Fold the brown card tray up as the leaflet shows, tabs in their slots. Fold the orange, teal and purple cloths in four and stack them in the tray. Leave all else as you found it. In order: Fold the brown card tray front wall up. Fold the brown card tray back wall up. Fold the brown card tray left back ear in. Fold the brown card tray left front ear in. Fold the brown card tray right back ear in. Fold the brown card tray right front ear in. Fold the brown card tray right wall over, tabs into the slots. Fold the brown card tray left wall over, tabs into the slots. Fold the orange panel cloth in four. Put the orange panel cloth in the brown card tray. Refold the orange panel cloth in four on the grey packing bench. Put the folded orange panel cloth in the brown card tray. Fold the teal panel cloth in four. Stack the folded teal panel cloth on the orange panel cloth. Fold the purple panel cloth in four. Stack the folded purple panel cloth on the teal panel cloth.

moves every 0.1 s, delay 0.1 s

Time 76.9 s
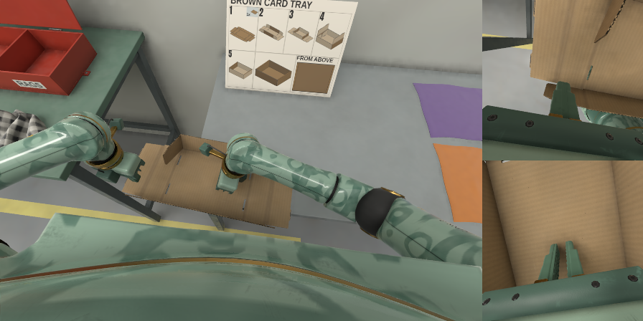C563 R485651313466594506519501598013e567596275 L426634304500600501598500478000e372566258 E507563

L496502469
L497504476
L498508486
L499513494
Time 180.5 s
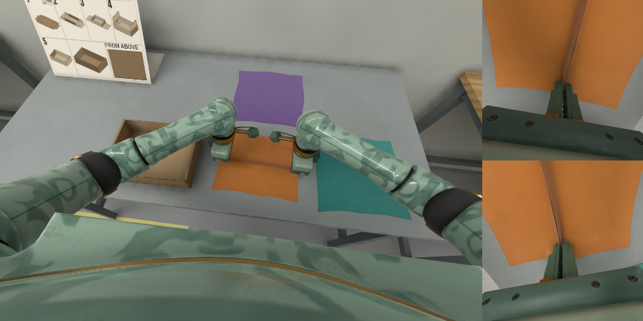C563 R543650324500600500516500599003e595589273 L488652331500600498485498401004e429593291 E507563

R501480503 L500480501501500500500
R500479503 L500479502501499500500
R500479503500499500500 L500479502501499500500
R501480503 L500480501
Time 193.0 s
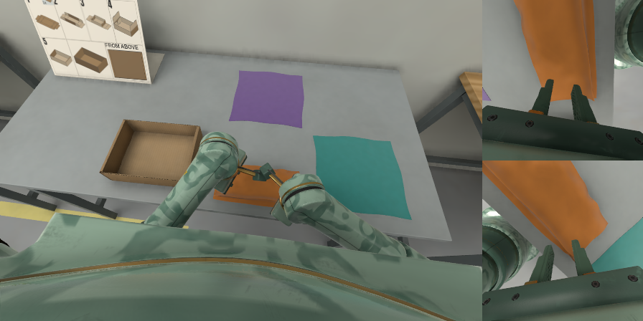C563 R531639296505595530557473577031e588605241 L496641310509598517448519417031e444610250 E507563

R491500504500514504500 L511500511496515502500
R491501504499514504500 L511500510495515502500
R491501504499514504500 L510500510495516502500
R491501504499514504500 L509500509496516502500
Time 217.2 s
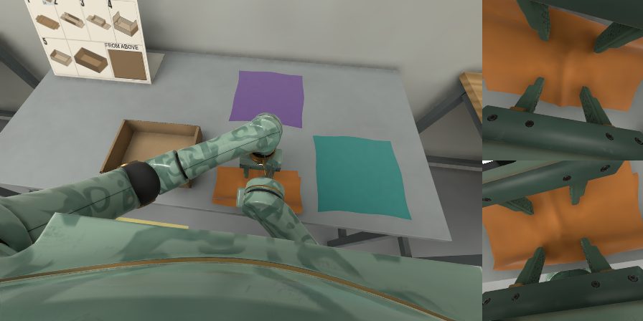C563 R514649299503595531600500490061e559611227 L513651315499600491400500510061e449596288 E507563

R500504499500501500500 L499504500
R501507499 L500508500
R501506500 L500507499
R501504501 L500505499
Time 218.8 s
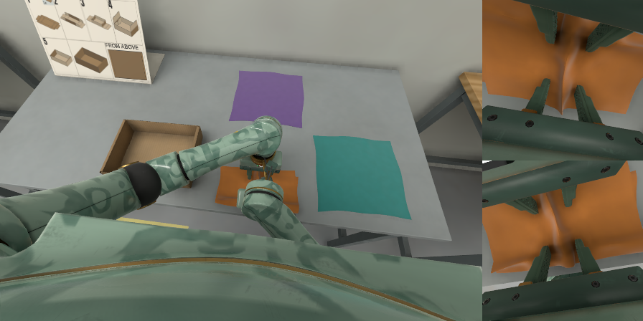C563 R514652299503595531600500490042e560611228 L513654315499600492401499511042e449596288 E507563

hold
R500503500500500500494 L499503500500500499493
hold
R500503499500500500493 L499503499499500500494
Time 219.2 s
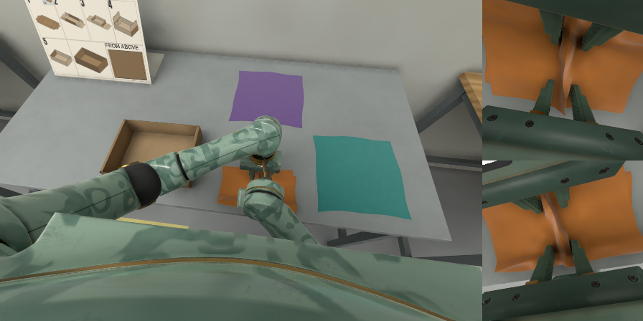C563 R514652300503595531599500490029e560611228 L513654315499600492401500511029e449597288 E507563

hold
R500503500499500500493 L500503499500499500493
hold
R500503500500500500494 L499503499499500500493
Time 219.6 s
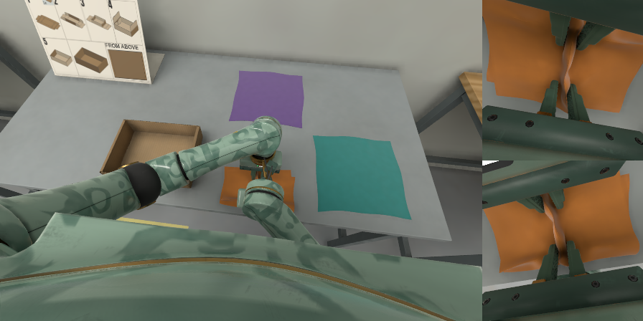C563 R514652300503595531599500490016e560611228 L513654315499600492400500510017e449597288 E507563

hold
R500503499500500500493 L500503500500500500496
hold
R500503500499500500494
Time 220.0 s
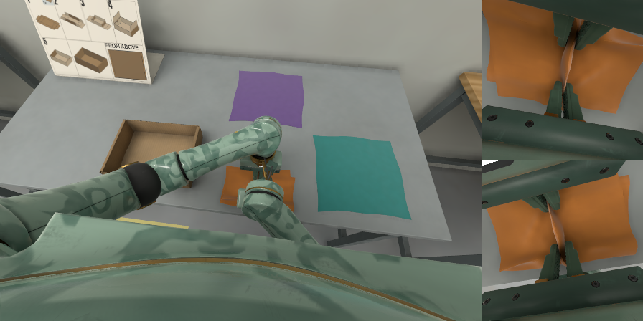C563 R514652300503595531599500490012e560611228 L513654315499600492401500510005e449597288 E507563

R500503500499500500494 L499503500499500500500
R500503499500500500494
hold
hold
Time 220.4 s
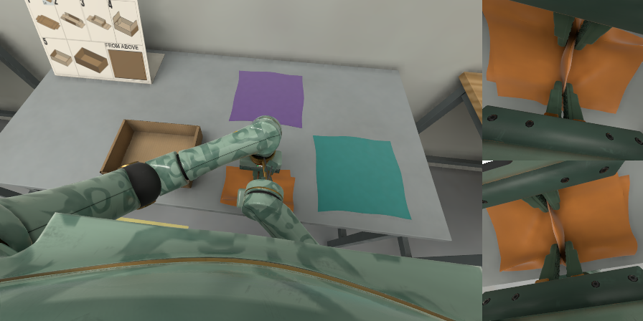C563 R514652300503595532599500490011e560611228 L513654315499600492401500510005e449597288 E507563

R500504500
hold
R500503499
L500504500
hold
L499503499
R500504500
hold
R500503499
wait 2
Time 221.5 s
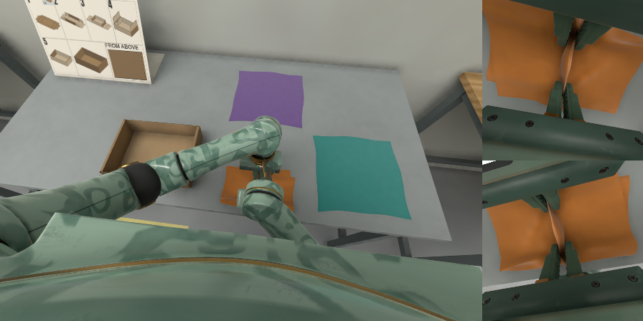C563 R514652299503595531599500490011e560611228 L513654315499600492401500510005e449597288 E507563

hold
hold
L500504500
hold
R500504500
L499503499
R500503499
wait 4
R500504500 L499504500
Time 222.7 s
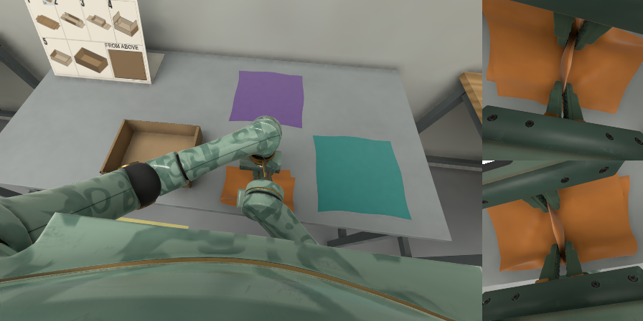C563 R514652299503595532599500490011e560611228 L513654315499600492401500510005e449597288 E507563

hold
R500503499
hold
L499503499
hold
R500504500
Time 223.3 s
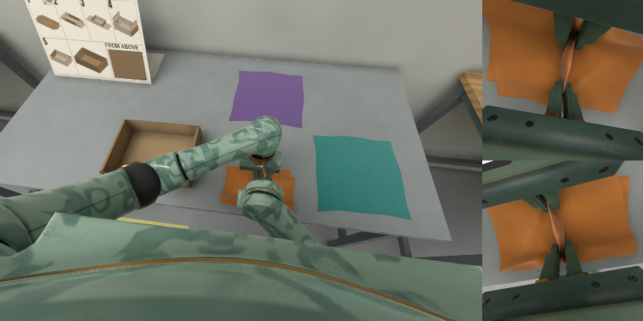C563 R514652299503595532599500490011e560611228 L513654315499600492401500510005e449597288 E507563

hold
R500503499
L500504500
hold
hold
L499503500
R500504500
hold
R500503499
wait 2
L499504499
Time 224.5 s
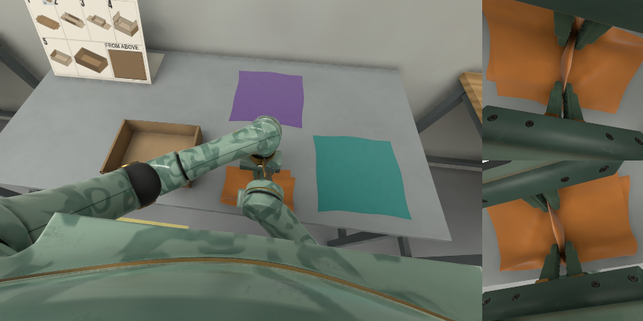C563 R514652300503595532599500490011e560611228 L513654315499600492401500510005e449596288 E507563

R500504500
hold
L499503500
R500503499
hold
hold
L499504499
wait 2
L499504500500500500497
hold
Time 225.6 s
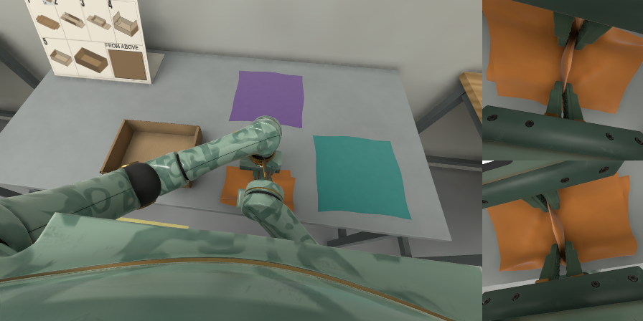C563 R514652299503595532599500490011e560611228 L513654315499600492401500510005e449597288 E507563

hold
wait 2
R500499500 L499499500
R500495500 L499495500
R500492500 L500491500
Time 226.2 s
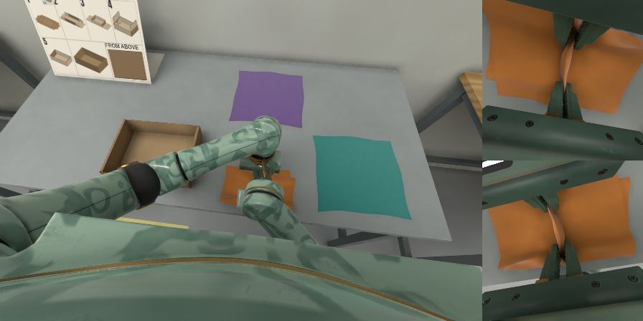C563 R514651299503595531599500490010e560611227 L513653315499600492401500510004e449597288 E507563

R500490500 L500489499
R500489500 L500489500
R499489500 L500489500
R500490500 L500490500
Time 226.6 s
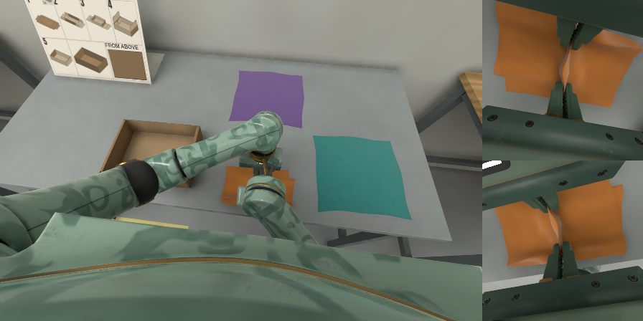C563 R514647299503595531599500490004e557611227 L513649315499600492401500510004e448596289 E507563

R500491500 L500491500
R500494499 L500494500
hold
hold
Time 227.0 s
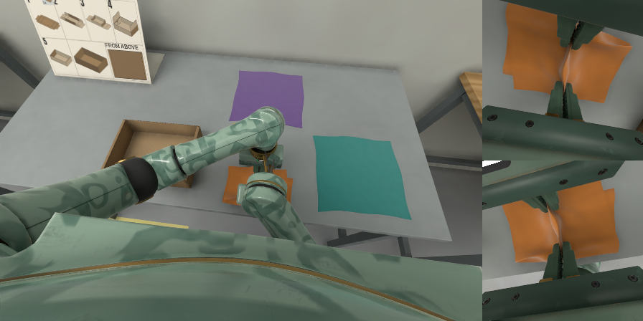C563 R514644299503595531599500490004e555610226 L513645315499600492401500510004e448595290 E507563

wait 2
Re504500504
Re516501514
Re526501523
Re529499529
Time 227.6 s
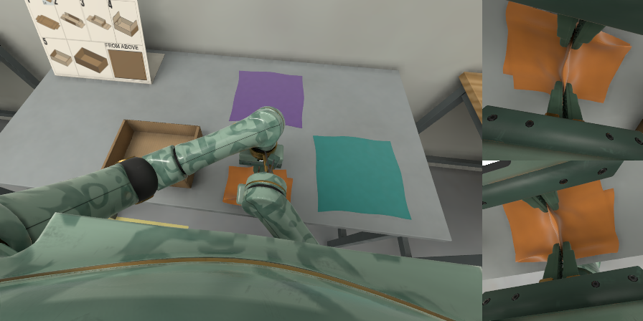C563 R514644299503595531599500490004e558611229 L513646315499600492401500510004e448595290 E507563

Re529497532
R500501499e528494534
Re527491535 L500499500
Re525487537
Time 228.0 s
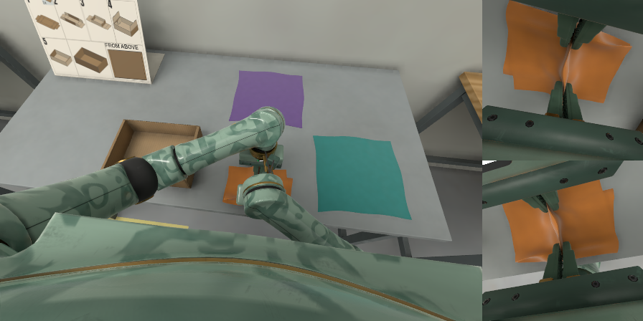C563 R514643299504595532599500490004e570609242 L513645315499600492401500510004e448595290 E507563

R501500499e523485538
Re520482539
R500500499498500500500e517479540
R500500500e514475541
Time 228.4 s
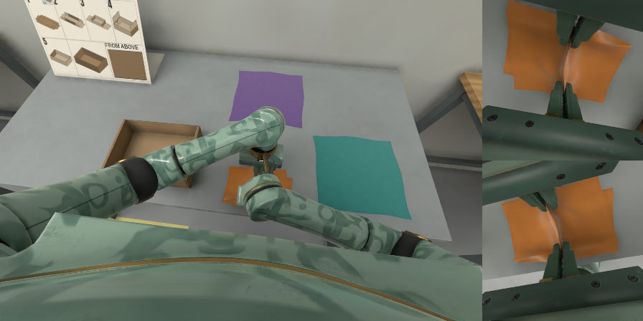C563 R514644299503595532599500490004e580603258 L513645315499600492401500510004e448595290 E507563

R501500500e511473541
R501500499e508470540
Re504468538
R500498500e500469534 L500498500
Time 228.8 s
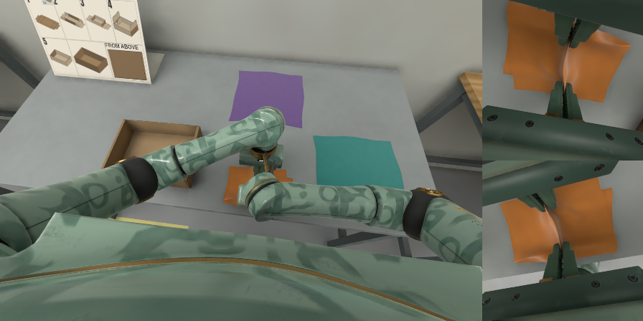C563 R514644299503595531599500490004e585591276 L513645315499600492401500510004e448595290 E507563

R500491501e500478523 L500492500
R500484501e501487512 L500485501
R500482502 L500482502
R500482503 L500482502
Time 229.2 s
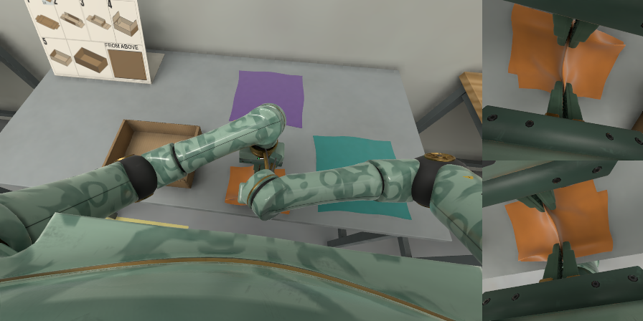C563 R514640300503595531599500490004e585582286 L513642315499600492401500510004e448594291 E507563

R501483503 L500482503
R500482504 L500482503
R500482505 L501482504
R500483504 L501483504
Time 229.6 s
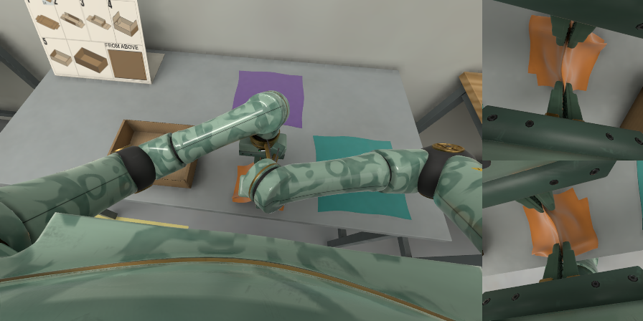C563 R514632301503595531599500490004e585578289 L513634317499600492401500510004e448591295 E507563

R501483504 L500483504
R501483505 L500483505e502492508
R500483506 L500483505
R500483506 L501483505
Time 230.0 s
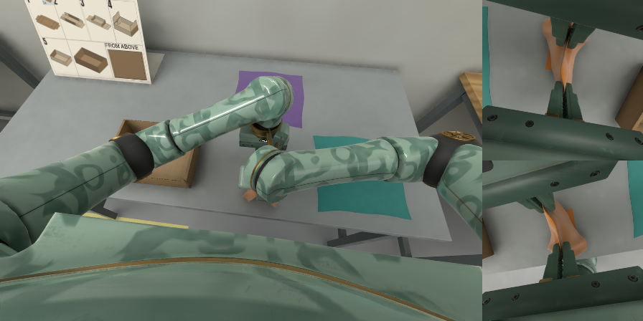C563 R515625303503595531600500490004e586574292 L514627319499600492401500510004e448587299 E507563

R501483506 L501484505
R501484506 L501483506e499483514
R501484507 L500483506e497480516
R500484508 L500484507
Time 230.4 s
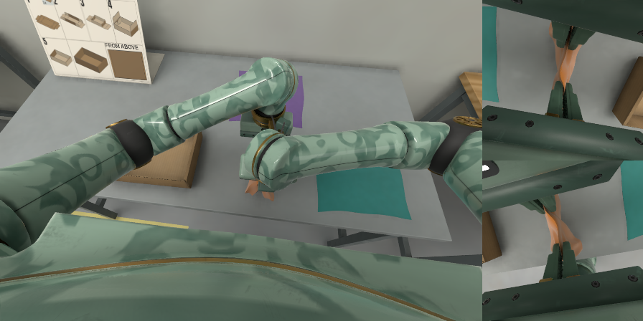C563 R515617306503595531600500490004e586568295 L514619321499600492401500510004e448581304 E507563

R501484508 L501484508
R501484509 L502483508
R501484509 L501484508
R501484510 L501484509
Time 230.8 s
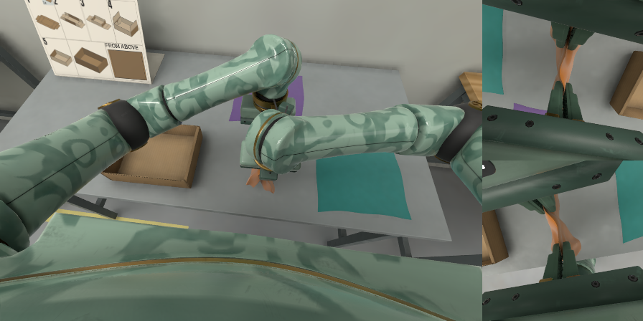C563 R515610309503595531600500490004e586563298 L514612325499600492400500510004e448575309 E507563

R501484510 L501484510
R501484511 L501484511
R501484511 L501484511
R501486510e500494502 L501486510
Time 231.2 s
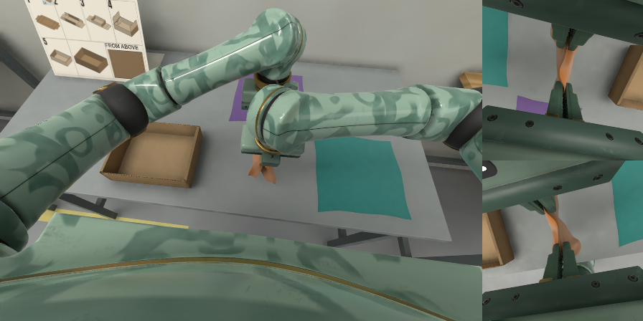C563 R516603314503595531600500490004e587557300 L515606329499600492400500510004e449569312 E507563

R501492506e500498501 L501492505
L500497501
hold
hold
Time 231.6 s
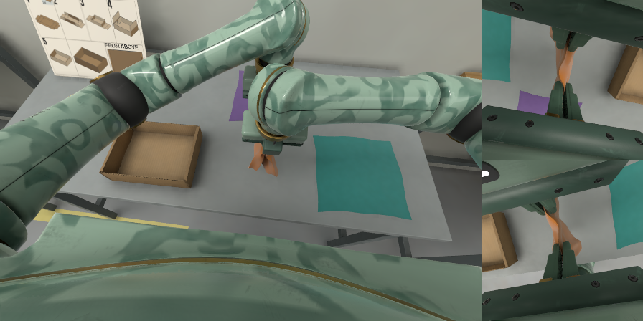C563 R516599317503595531600500490004e587555300 L515602332499600492400500510004e450565314 E507563

hold
hold
hold
hold
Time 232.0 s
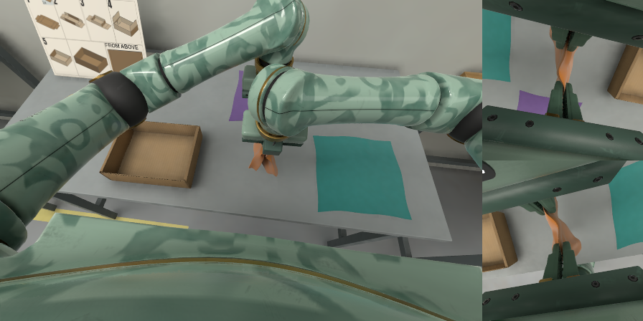C563 R516600317503595531600500490004e587555300 L515602332499600492400500510004e449565314 E507563

hold
hold
hold
B500503500
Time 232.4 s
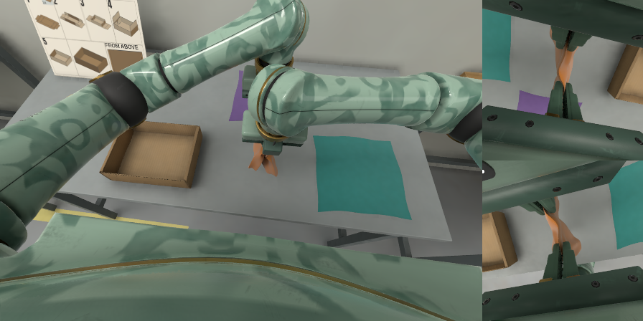C563 R516600317503595531600500490004e587555300 L515602332499600492400500510004e449565314 E507563

B500511500
B500520500
B500528500
B500536500
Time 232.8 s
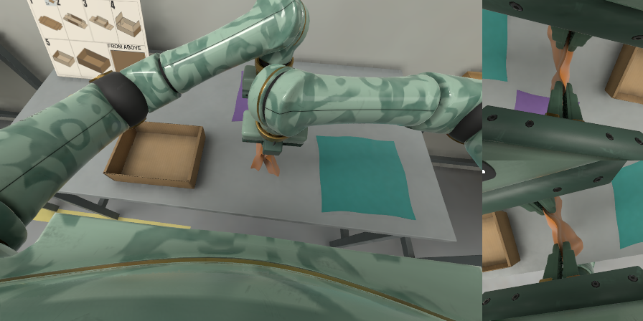C563 R516600317502595531600501490004e586555300 L515602332499600492400500510004e449565314 E507563

B500544500
B500549500
B500553500
B500557500
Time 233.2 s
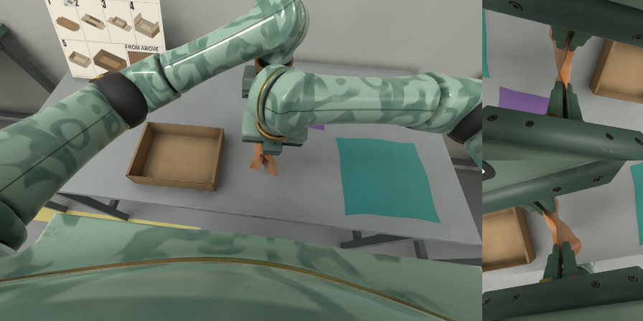C563 R516600317502595531600501490004e587555300 L515602332499600492400500510004e449565314 E507563

B500558500
B500557500
B500556500
B500553500
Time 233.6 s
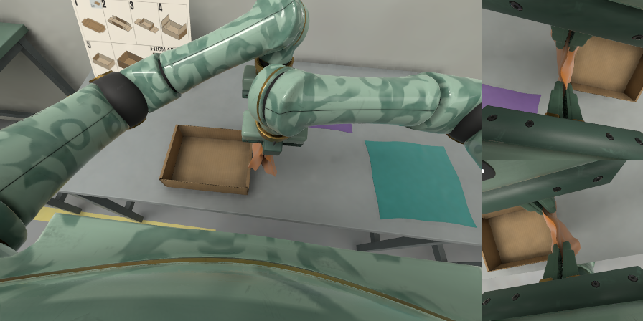C563 R516600317503595531600500490004e587555300 L515602332499600492400500510004e450565314 E507563

B500548500
B500542500
B500535500
B500527500
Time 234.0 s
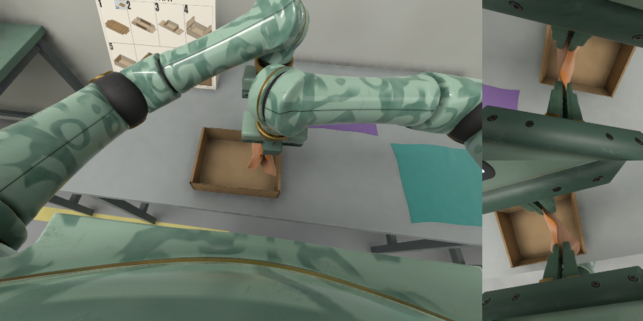C563 R516600317503595531600500490004e587555300 L515602332500600492400500510004e450565314 E507563

B500518500
B500509501
hold
hold
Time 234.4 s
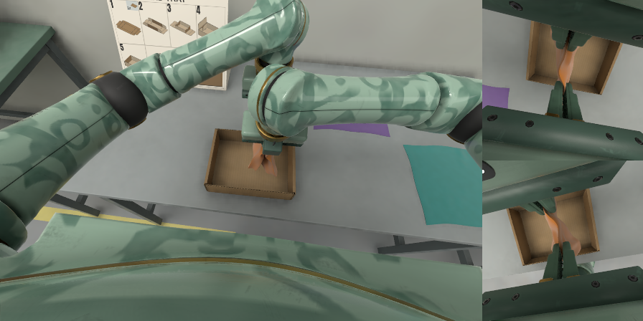C563 R516600317503595531600500490004e587555300 L515602332500600492400500510004e450565314 E507563

hold
hold
hold
hold
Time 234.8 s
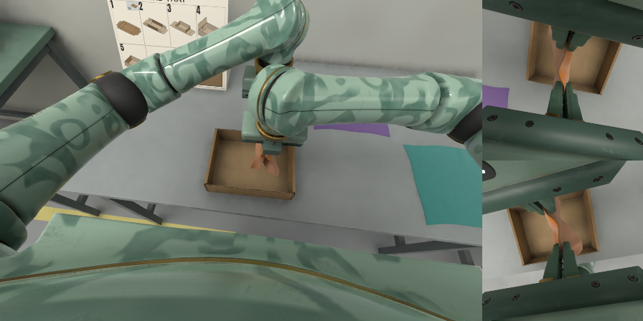C563 R516600317503595531600500490004e587555300 L515602332499600492400500510004e450565314 E507563

hold
hold
hold
hold
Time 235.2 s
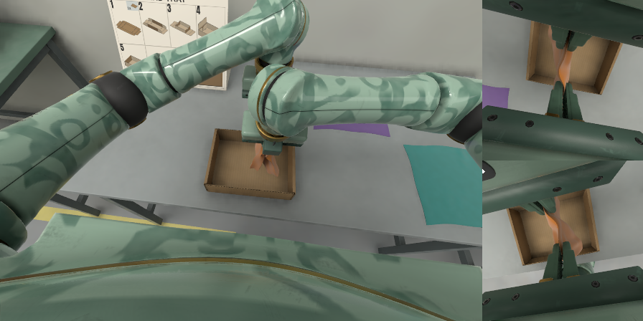C563 R516600317503595531600500490004e587555300 L515602332499600492400500510004e449565314 E507563

hold
hold
hold
hold
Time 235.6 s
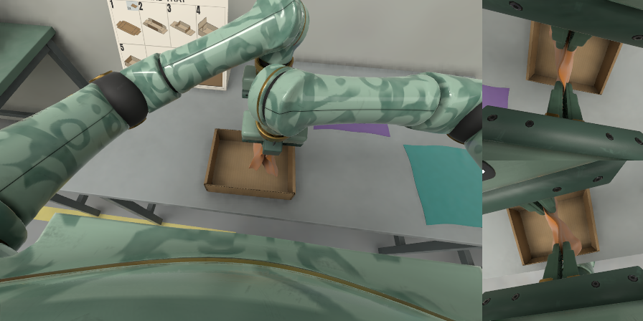C563 R516600317503595531600500490004e587555300 L515602332499600492400500510004e449565314 E507563

hold
hold
hold
hold
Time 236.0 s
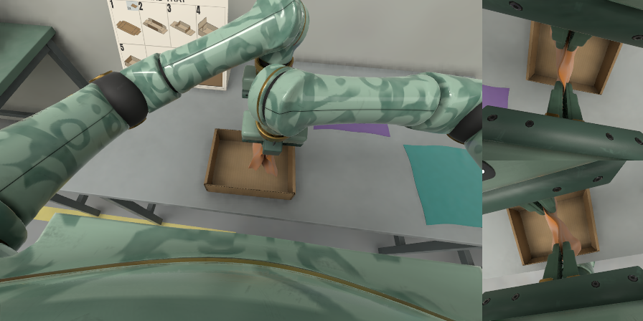C563 R516600317503595531600500490004e587555300 L515602332499600492400500510004e449565314 E507563

hold
hold
hold
hold
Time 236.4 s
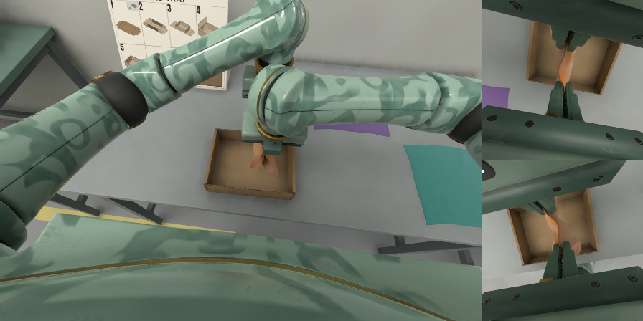C563 R516600317503595531600500490004e587555300 L515602332499600492400500510004e449565314 E507563

hold
hold
hold
hold
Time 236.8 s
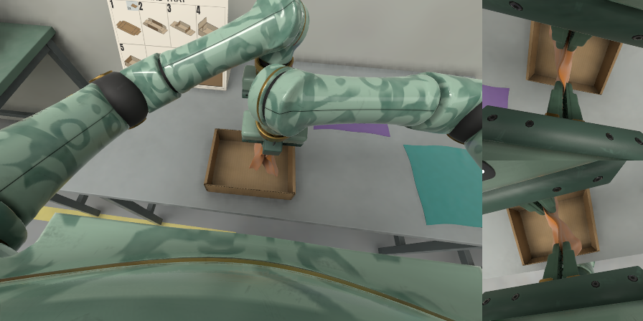C563 R516600317503595531600500490004e587555300 L515602332499600492400500510004e449565314 E507563

hold
hold
hold
hold
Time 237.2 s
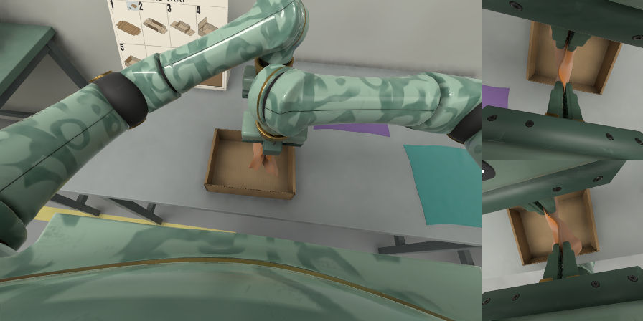C563 R516600317503595531600500490004e587555300 L515602332499600492400500510004e449565314 E507563

hold
hold
hold
hold
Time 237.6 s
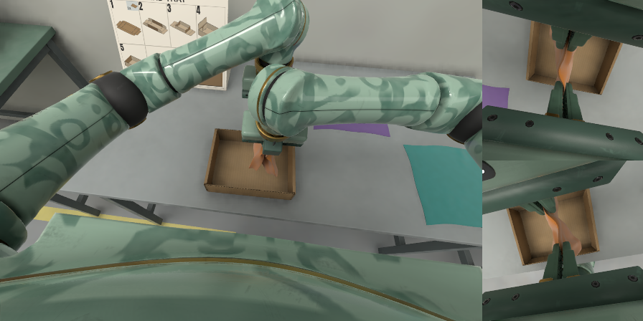C563 R516600317503595531600500490004e587555300 L515602332499600492400500510004e449565314 E507563

R511506498500500499500 L511506498500500499500
R521512497499500498500 L522512497499500498500
R523514496 L524514497
R520514497499500499500 L520514497499500498500
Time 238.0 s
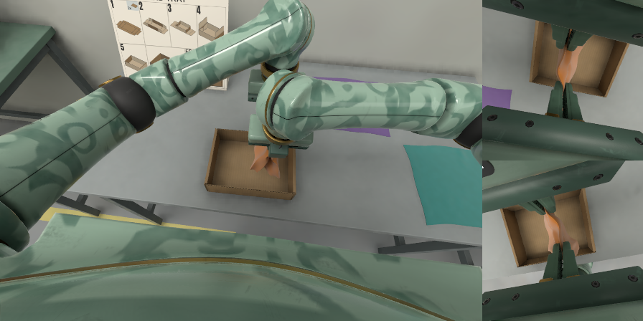C563 R521602316504595530600499490004e591557298 L520604332501600491400501510004e454567312 E507563

R515514497499500498500 L516514497
R512514498498500497500 L513514498499500498500
R510513498 L510513499499500498500
R508513498499500498500e504510493 L508513499499500498500
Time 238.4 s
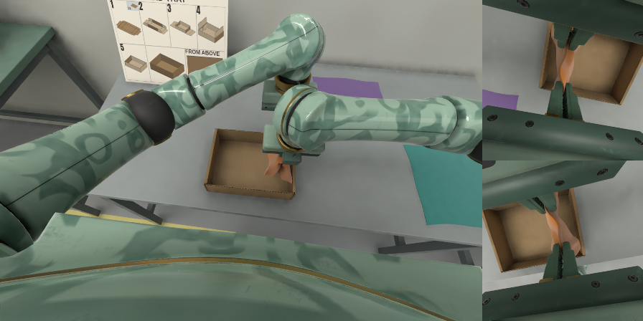C563 R528609315507596528599496490004e596560294 L527611331503599489401504510004e461571309 E507563

R506512498499500498500e501510495 L506513499499500498500
R503512499499500498500e500508496 L504512499499500498500
R502512499499500498500e498507497 L502511499499500498500
R501511499499500498500 L501511499499500497500
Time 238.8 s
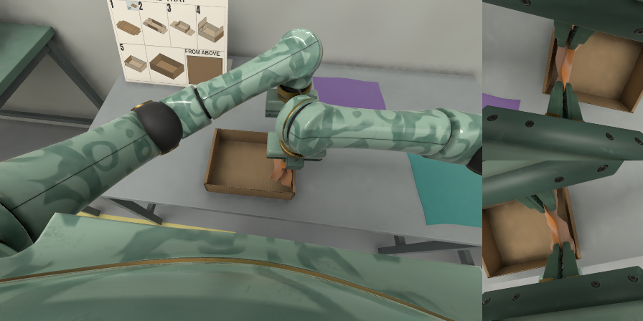C563 R531614315509596527599493490004e597564292 L530616331505599487401507510004e463574306 E507563

R497511499499500497500 L497511500499500497500
R492510501499500497500 L492511501499500497500
R487510501498501497500 L488510502499500497500
R485510501498501497500 L485510501498501497500e485513495
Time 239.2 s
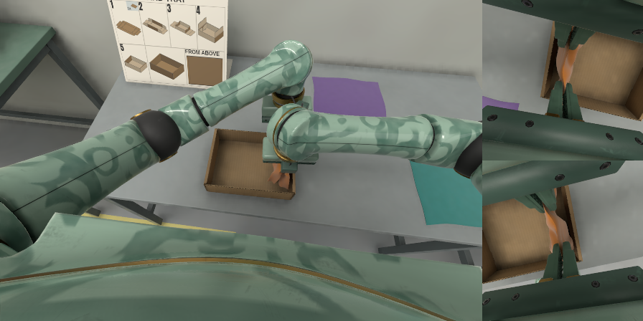C563 R529620315513596525599489490004e594567292 L528622331509598485401511510004e461578304 E507563

R484509502498500496500 L483510501498500496500e483513494
R483508502499500496500 L483509502498500496500e481511495
R482508501499500496500 L482508502498500496500
R482509501498500496500 L481509502498500495500
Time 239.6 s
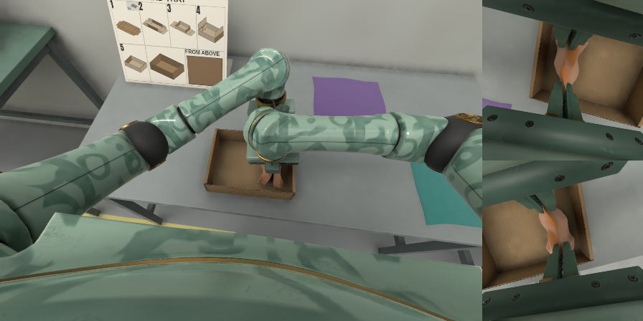C563 R522624316519596522598483490004e584568296 L522626331515597482402517510004e454583302 E507563

R482508502498500496500 L481509502499501495500
R481509502499500496500 L481510502499501496500
R481511501499500496500 L482511502498500496500
R481513501499500496500 L482512502499500496500
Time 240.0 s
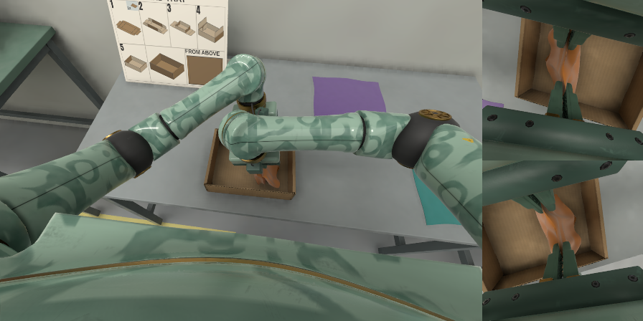C563 R514628317525595519597476490004e572569298 L513630332521596480403524510004e445587299 E507563

R481514501499500496500 L481514502499500496500
R482514501499500497500 L482515502499500497500
R484514501500500497500 L484515501499500497500
R486513501500500497500 L486514501499500496500
